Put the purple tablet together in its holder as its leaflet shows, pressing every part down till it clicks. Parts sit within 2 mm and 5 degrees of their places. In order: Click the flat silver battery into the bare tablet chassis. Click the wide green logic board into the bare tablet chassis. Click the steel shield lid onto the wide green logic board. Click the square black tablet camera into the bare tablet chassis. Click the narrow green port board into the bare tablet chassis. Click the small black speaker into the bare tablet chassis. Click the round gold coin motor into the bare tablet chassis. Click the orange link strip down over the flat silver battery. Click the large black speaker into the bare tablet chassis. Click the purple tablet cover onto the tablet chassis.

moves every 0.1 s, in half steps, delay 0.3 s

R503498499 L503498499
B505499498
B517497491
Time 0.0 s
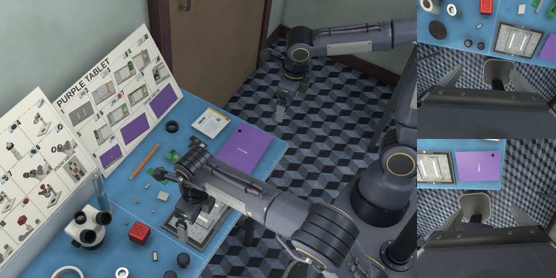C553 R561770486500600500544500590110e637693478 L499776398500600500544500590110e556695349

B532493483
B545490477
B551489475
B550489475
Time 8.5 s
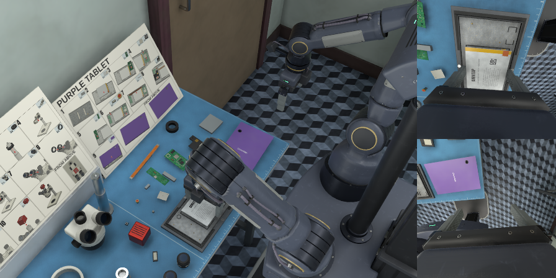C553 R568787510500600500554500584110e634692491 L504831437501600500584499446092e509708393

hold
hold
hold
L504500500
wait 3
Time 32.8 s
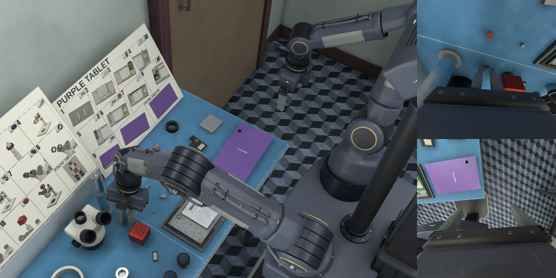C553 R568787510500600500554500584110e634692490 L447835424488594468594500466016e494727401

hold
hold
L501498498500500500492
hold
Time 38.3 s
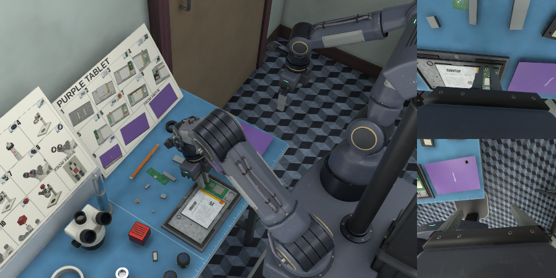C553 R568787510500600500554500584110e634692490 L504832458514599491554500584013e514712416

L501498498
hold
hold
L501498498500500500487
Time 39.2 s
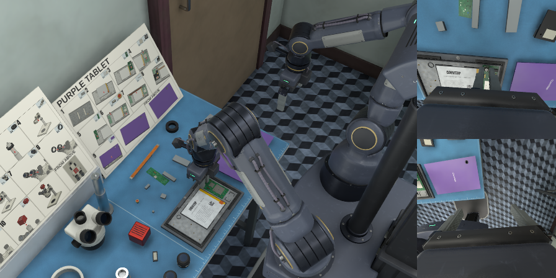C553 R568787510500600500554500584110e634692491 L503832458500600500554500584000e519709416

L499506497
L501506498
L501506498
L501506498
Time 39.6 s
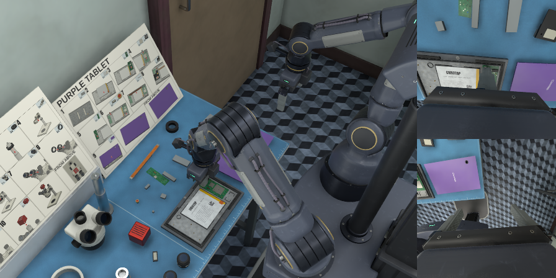C553 R568787510500600500554500584110e634692490 L503832458500600500554500584000e518709416

hold
hold
L501494498
L501482498500504500500
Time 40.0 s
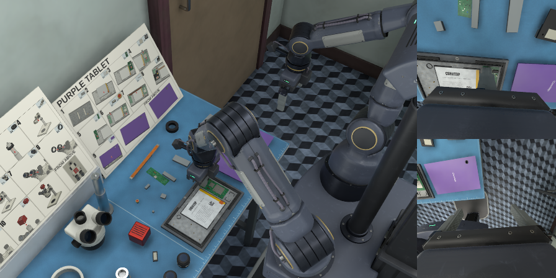C553 R568787510500600500554500584110e634692491 L503833458500600500554500584000e518709417

L496472500500516500500
L488468500500530500516
L472470505500548500500
L456476510502560501500
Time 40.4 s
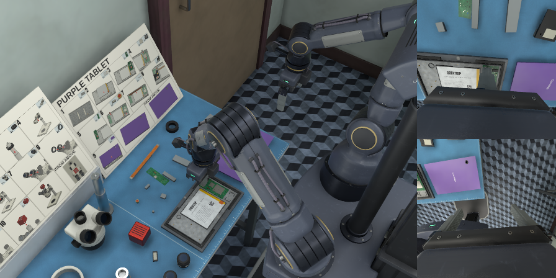C553 R568787510500600500554500584110e634692491 L503830458500600500558500582000e519708415

L448484512500564500500
L445492513500566500500
L442496513500566500500
L442498513500566500500
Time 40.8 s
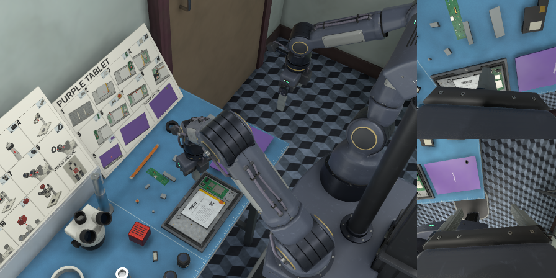C553 R568787510500600500554500584110e634692491 L494825460500600500585500552009e513710409

L445500513502566501500
L442500513502568501500
L442502513501568503500
L445508513499566502500
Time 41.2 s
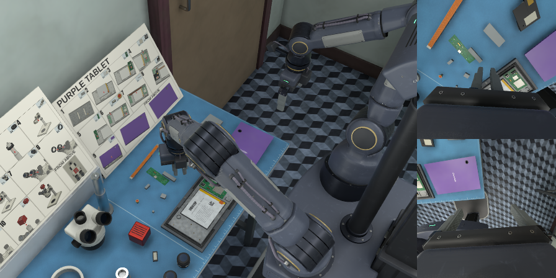C553 R568787510500600500554500584110e634692490 L482825464501600500600499506016e505716407

L450516511500564500500
L458522509500558500500
L474526506502544501500
L492526502502528501500
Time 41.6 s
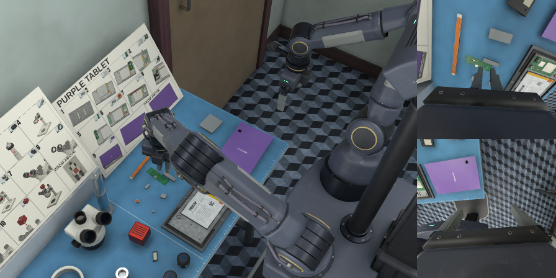C553 R568787510500600500554500584110e634692490 L471826466500600500593500464016e499723407

L498520499501514503500
L501514498
L503508499500500500500
hold
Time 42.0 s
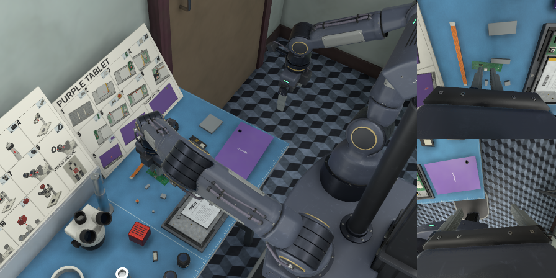C553 R568787510500600500554500584110e635692490 L466832467500600500579500438016e495730408

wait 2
L499498497
L497498498500498500500
L497500498
L501506498
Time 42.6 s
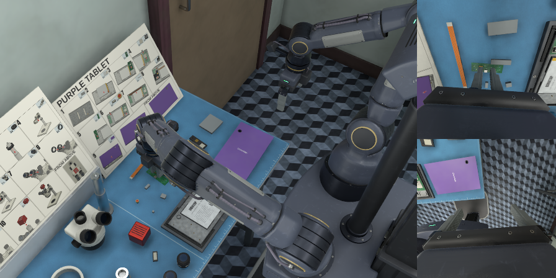C553 R568787510500600500554500584110e634692490 L467833467500600500578500438016e494731408

L501510498
L501510498
L501510498
L503510499
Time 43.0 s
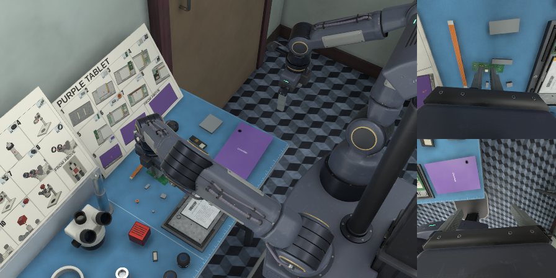C553 R568787510500600500554500584110e634692490 L466834467500600500579500439016e494732408

L503508499
L501504498
hold
hold
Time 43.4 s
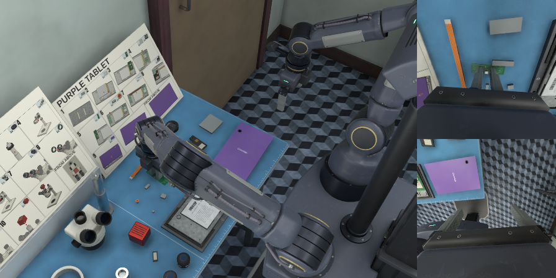C553 R568787510500600500554500584110e634692490 L466837467500600500579500439016e493733409

L501500498500500500491
hold
hold
hold
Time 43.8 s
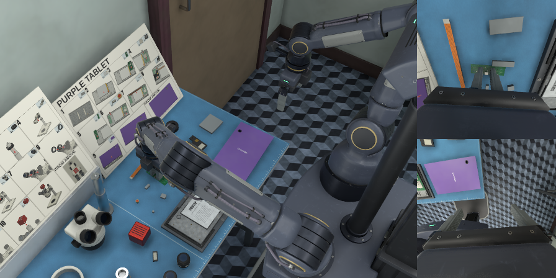C553 R568787510500600500554500584110e634692490 L466837467500600500579500439016e493733409

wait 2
L503488499
L504474497
L505456491502498501500
L512446479
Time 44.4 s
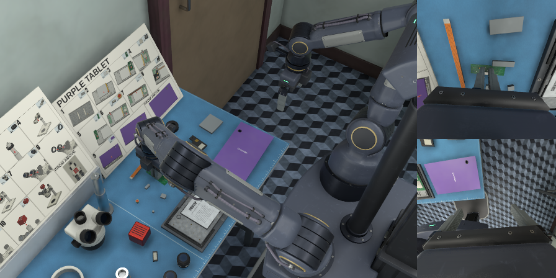C553 R568787510500600500554500584110e634692490 L466837467500600500579500439008e493733409

L524450449500496500500
L538464420498496499500
L546482402500494500500e523448426
L550494398500494500500e525454427
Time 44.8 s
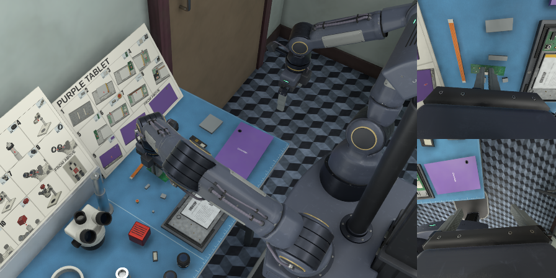C553 R568787510500600500554500584110e634692490 L469827462500600500580500440008e497725403

L553498392500494500500
L553500392498496499500
L553506397498496499500
L547512407500496500500
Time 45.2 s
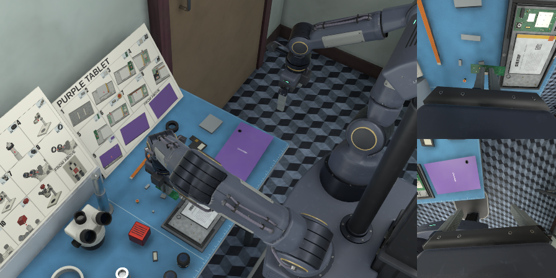C553 R568787510500600500554500584110e634692490 L479824441499600500582501443008e503713387

L532522435501496498500
L520530465
L509528484498498499500
L503516495
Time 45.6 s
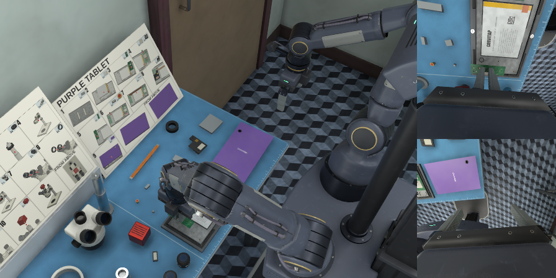C553 R568787510500600500554500584110e634692491 L488827422500600501584501446008e509708377

hold
hold
hold
L502502501
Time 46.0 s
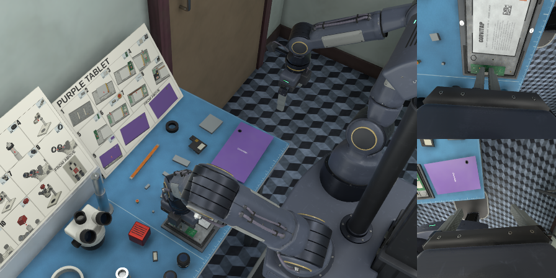C553 R568787510500600500554500584110e634692491 L489832420500600500584500447008e507709378

L502506501500502500500
L501506498
L501504498
L501504498
L502504501
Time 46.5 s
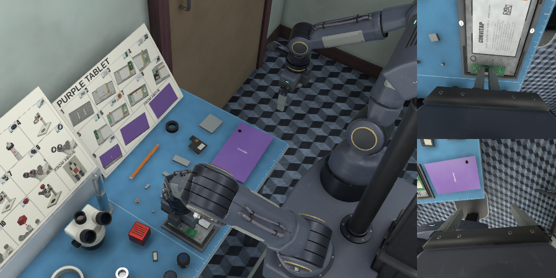C553 R568787510500600500554500584110e634692490 L489832420500600500584500446008e506710379

L502504501
L501504498
L501504498
L501504498
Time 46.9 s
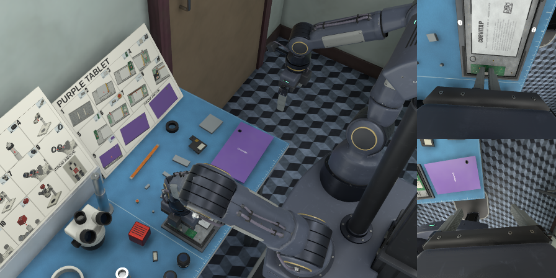C553 R568787510500600500554500584110e634692490 L489834420500600500584500446008e505710379

L501506498
hold
hold
L501502498
L501500498500500500506
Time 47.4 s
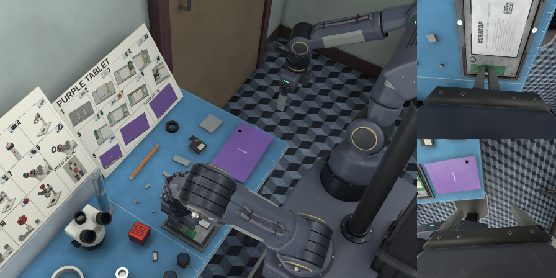C553 R568787510500600500554500584110e634692491 L489834420500600500584500446008e505711379

hold
hold
hold
hold
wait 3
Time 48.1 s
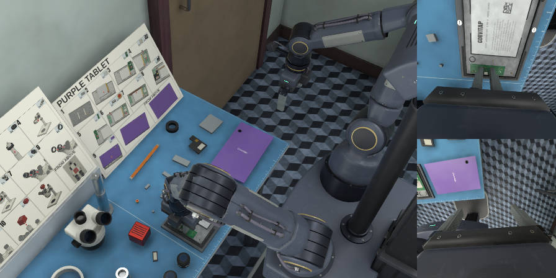C553 R568787510500600500554500584110e634692491 L489834420500600500584500446014e505711379

L501488498
L503472499500498500500
L503452499500488500500
L498438495500476500507
L479436477500464500500
L457446451500458500500
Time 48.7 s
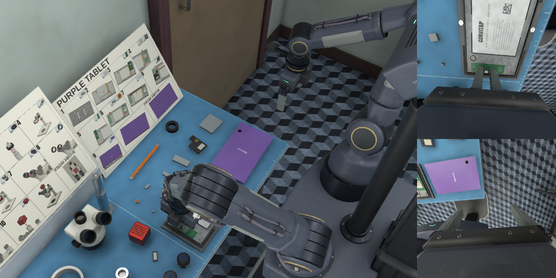C553 R568787510500600500554500584110e634692490 L489830420500600500585500447014e509708377

L437470428500454500500
L429494419500452500500
L437530428500452500500
L456558448500456500500
